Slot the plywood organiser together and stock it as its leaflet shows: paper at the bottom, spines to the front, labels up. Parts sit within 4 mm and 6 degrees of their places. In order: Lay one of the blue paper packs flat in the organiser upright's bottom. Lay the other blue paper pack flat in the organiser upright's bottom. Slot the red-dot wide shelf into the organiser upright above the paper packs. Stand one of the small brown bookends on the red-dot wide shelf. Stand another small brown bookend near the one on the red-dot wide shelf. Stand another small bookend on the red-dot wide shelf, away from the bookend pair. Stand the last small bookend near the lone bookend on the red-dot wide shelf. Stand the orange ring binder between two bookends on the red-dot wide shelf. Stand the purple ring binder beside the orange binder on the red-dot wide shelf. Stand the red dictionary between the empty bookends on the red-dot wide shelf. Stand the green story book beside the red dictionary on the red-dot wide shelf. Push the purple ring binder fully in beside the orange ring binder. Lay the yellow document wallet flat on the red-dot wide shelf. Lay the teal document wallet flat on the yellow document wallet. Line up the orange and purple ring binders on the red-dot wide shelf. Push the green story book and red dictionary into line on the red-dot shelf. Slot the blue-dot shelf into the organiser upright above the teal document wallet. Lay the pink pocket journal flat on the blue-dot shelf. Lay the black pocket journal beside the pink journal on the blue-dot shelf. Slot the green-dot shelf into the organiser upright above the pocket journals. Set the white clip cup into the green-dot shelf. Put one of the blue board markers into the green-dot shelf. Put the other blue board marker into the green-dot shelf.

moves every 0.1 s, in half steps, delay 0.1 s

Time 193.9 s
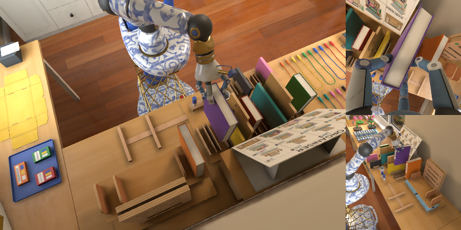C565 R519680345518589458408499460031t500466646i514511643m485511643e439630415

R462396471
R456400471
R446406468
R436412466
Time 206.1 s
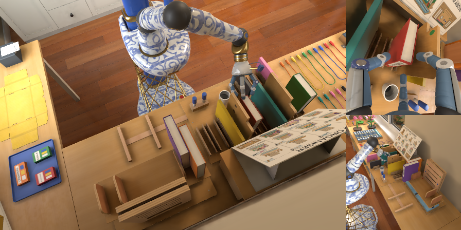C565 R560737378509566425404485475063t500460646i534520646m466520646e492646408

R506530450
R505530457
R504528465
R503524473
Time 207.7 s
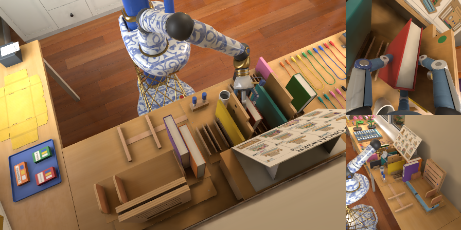C565 R562746366509565424404484475040t500467645i522515644m479514644e493653403

Rt500522491i488487493m512487493
Rt500527489i487484492m513485492
Ri488484493m512484493
Rt500525490i489483492m511484492
Ri490482492m510483492
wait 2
R497490501502496496500t500526490i491482492m509482492
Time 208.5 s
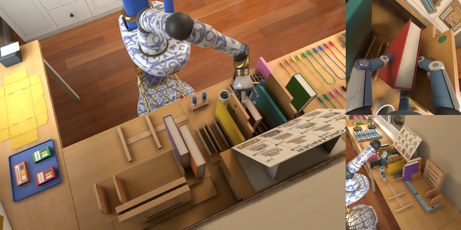C565 R562746366509565425405484475033t500467645i516513643m484513643e493653403

R497482503503492493500
R496476505504490491500i493482493m508483493
R495476507504490491500e465478496
R495474507502488490500t500528489i493483493m506483494
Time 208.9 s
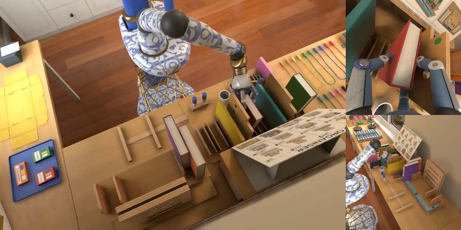C565 R561743366516566427406489469033t500466646i516511643m485511642e489650403

R495470507502488490500
R498460514504490491500i494483494m504484495
R501450518504492491500
R505450519t500529488i496484494m502484495
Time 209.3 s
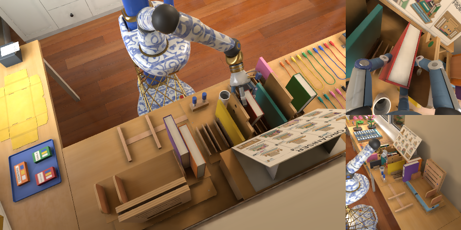C565 R561736368526567430408496462032t500465647i516510643m485510642e482644403

R504458517
R503474508
Ri498483495m501484496
hold
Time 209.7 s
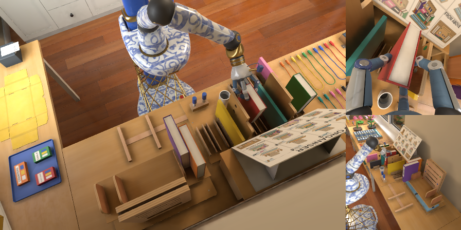C565 R562729371528567431408498460032t500465647i516510643m484510642e479639407

R499498502
hold
hold
hold
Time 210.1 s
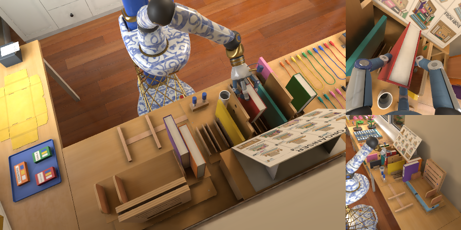C565 R562730371528567431408498461032t500465647i516510643m484510643e479639407

R505468498
R509438493e481478518
R514408488498498499500e474470526
R512396481
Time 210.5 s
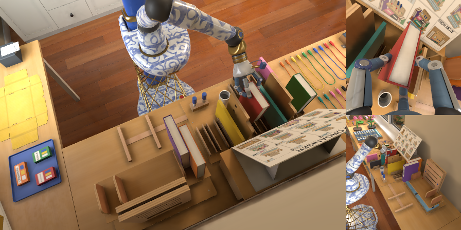C565 R563722370528567431408498461032t500465647i516510643m484510643e477637409

R510388476
R504390469
R496392459
R486396451e471488507
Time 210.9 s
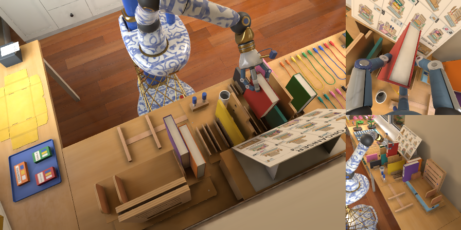C565 R565699364528567431408498460032t500465647i516510643m484509643e471630415

R474404443
R464412437t500530487m501485496
R455418433
R444426433
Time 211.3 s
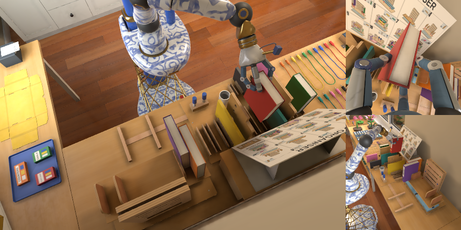C565 R559680351528567432408498460032t500465647i516510643m484510643e464628417

R435434433497502501500
R428440435
R424446438
R418448437
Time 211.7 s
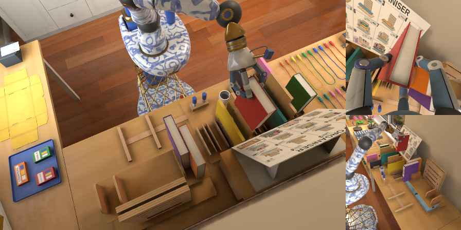C565 R545667337527567431408497460032t500465647i516510643m484510643e456627417

R414452442498502499500
R410456445497502501500
R406460450
R404464451
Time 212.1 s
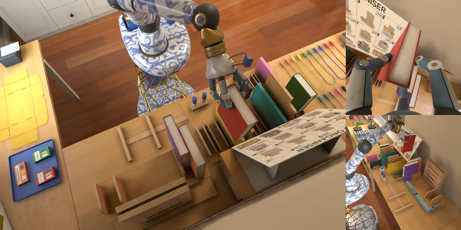C565 R527658325527567431408496461032t500465647i516510643m484510643e446628416

R400468453498502499500
R399474455497502501500
R398478459
R395486462
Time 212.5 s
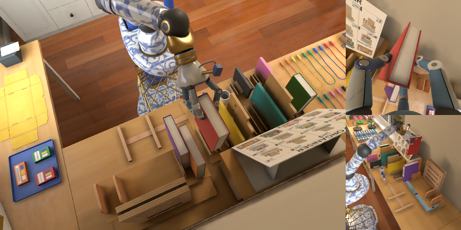C565 R506652315526567430408495461032t500465647i516510643m484510643e436630416

R395492462
R394500464497502501500
R394508464
R395514466
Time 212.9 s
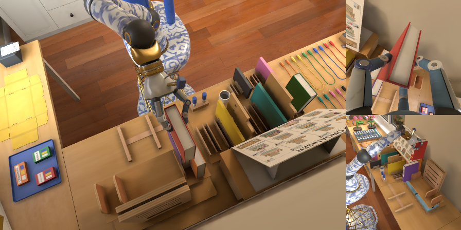C565 R486652308526567430408495462032t500465647i516510643m484510643e425634416

R394522468500502500500
R396528469
R398534468
R400538469
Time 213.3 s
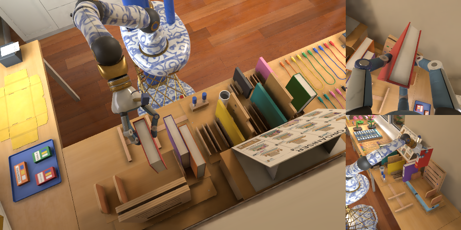C565 R462658300525567430408495462032t500465647i516510643m484510643e415640415

R402544469499502502500
R404548470
R407550469
R406550467
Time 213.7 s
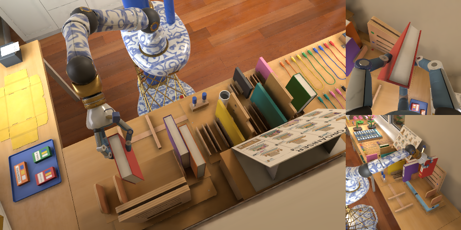C565 R441668293524567430408494462032t500465647i516510643m484510643e407649413

R406550467
R408552466498502499500
R408550466
R413552463
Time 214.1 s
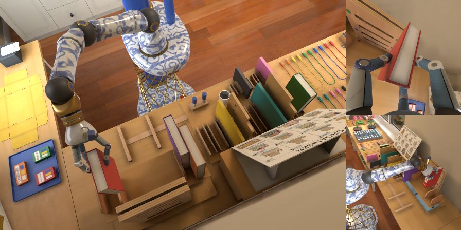C565 R422680286524567430407494463032t500465647i516510643m484510643e402660409

R448566458
R486580457
R511584463
R516580477
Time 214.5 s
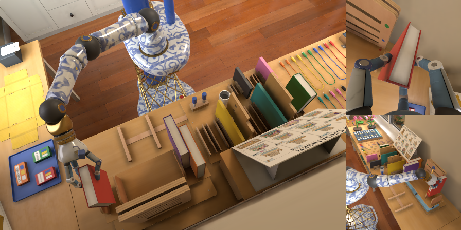C565 R413695277524567430407494463032t500465647i516510643m484510643e403671401

R515568491
R509552499
R503526503
hold
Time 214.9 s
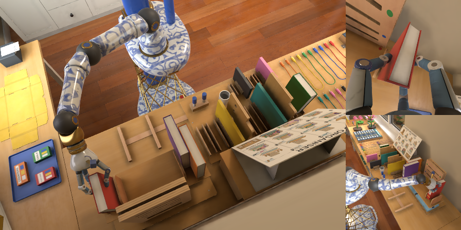C565 R415709275524567429407494463032t500465647i516510643m484510643e401678400

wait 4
R501496503
hold
R501496503
hold
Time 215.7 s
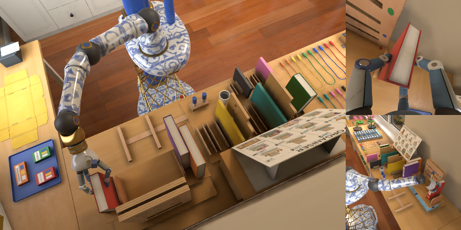C565 R415710275524567430407494463032t500465647i516510643m484510643e401678400

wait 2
R501498503
R500502504498500499500
R500504504
R501506507
R502508505
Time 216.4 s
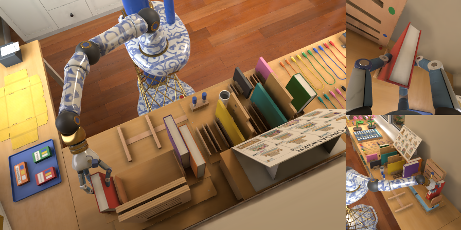C565 R416710275524566429407494463032t500465647i516510643m484510643e400678401

R502506505498498499500
R502506505
R502506505497500497500
R501506507
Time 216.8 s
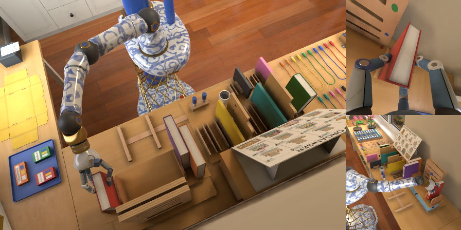C565 R416713276525566429408494462032t500465647i516510643m484510643e398679402

R501506507
R500506504
R502508505498498499500
R502506505
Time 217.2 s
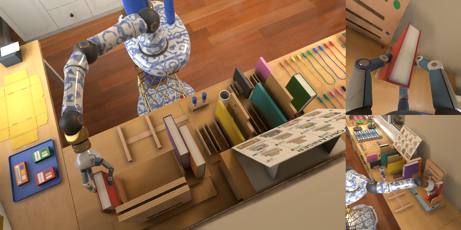C565 R416715277525565428407494463032t500465647i516510643m484510643e396680404

R501504507496500498500
R500502506497500497500
R497500507497500497500
R497500507496500498500
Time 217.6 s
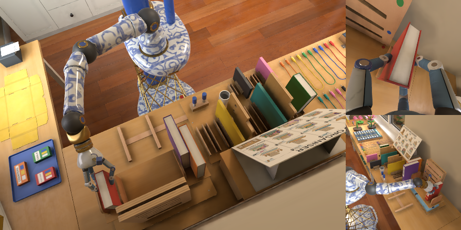C565 R417717278526564428408494462032t500465647i516510643m484510643e395681405

R499500508496500498500
R498500506494500498500
R498500506
R497500507496500498500
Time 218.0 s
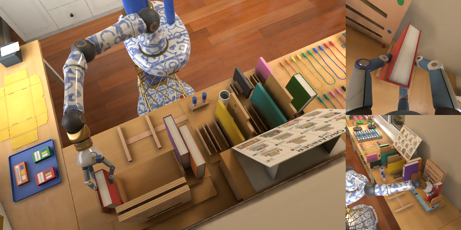C565 R416717279526562426407494462032t500465647i516510643m484510643e393682407

R497500507496500498500
R498502506497500497500
R498504504
R501506503
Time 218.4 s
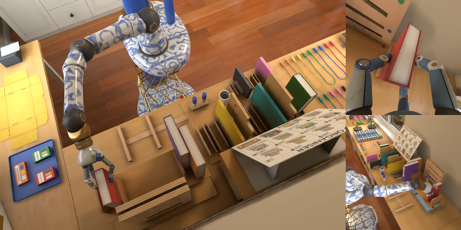C565 R416718280527560425407495463032t500465647i516510643m484510643e391682409

hold
hold
hold
R500498500500500500500
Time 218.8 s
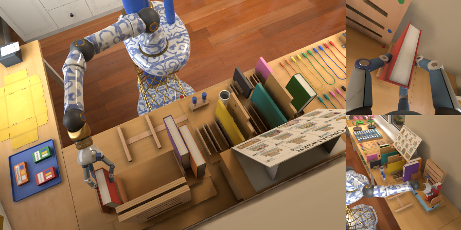C565 R416718280527559424407495463032t500465647i516510643m484510643e390683409

hold
hold
hold
R499498502
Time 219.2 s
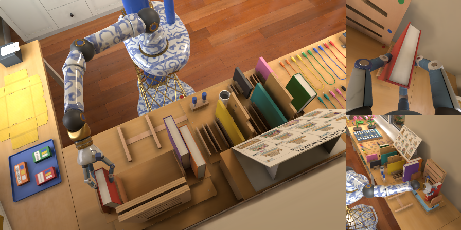C565 R416718280527559424407495463032t500465647i516510643m484510643e390683409

hold
hold
hold
R500500500t500522492i499489497m501490498
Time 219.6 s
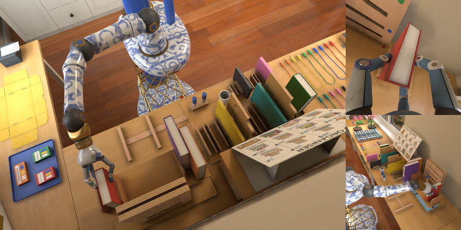C565 R416718280527559424407495463032t500465647i516510643m484510643e390683409

Rt500507498i500496499m500497499
Rt500499500i501500500m499500500
Rt500499500i501500500m498500500
Rt500499500i502501500m498500500
Rt500499499i503501500m497501500
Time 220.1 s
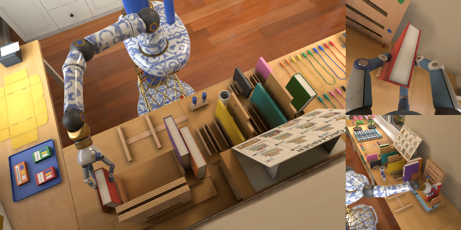C565 R415718280527559424407495463035t500462647i517511644m484511643e390683409

Rt500495500i510504502m490505502
Rt500492500i517508502m482509503
Rt500495500i515507502m485508503
Rt500499500i509505501
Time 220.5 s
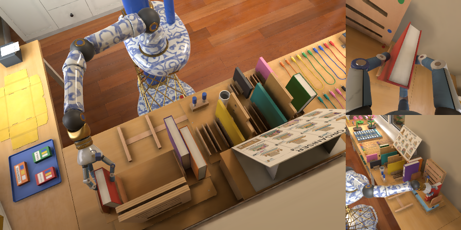C565 R416718280527559424407495463051t500458647i525515645m475515644e390683409

Rt500504500
hold
Rt500503500
hold
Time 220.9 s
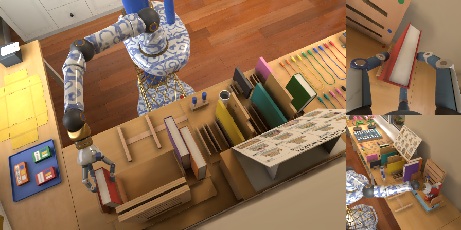C565 R416718280527559424407495463064t500458647i534520646m466520646e390683409

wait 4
R500500500
R500500500499498502500
hold
R500500500500500500500
hold
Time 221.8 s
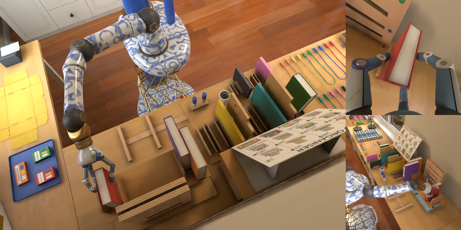C565 R416718280528559424408494462064t500460647i534520646m466520646e390683409

R497492512
R489480530
R489468545
R495464552t500501500i500500501
